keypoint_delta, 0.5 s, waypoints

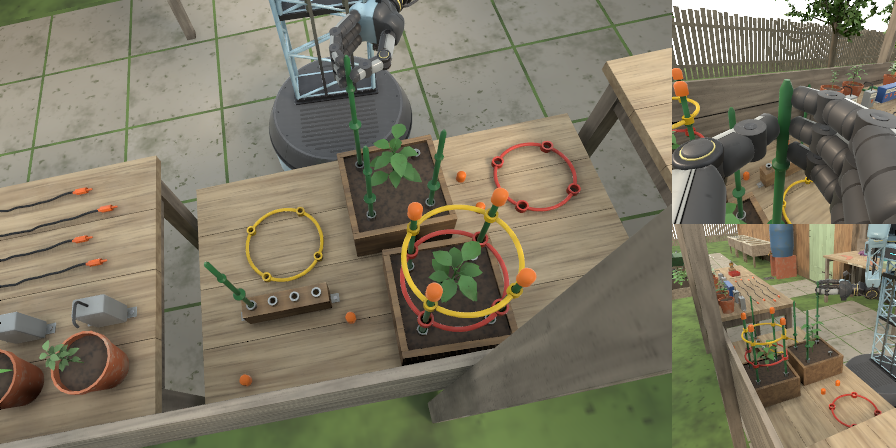R -46 688 656, -43 0 -90, -90 0 43, 6, tips 0 -16 176, 30 14 178, 0 14 178, -30 13 178. Base. Camera 1158, -10 90 42, 99 11 0

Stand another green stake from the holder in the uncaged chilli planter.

R499512500494500503505500498t500519492i500489496m500490496r500486494 B500500500
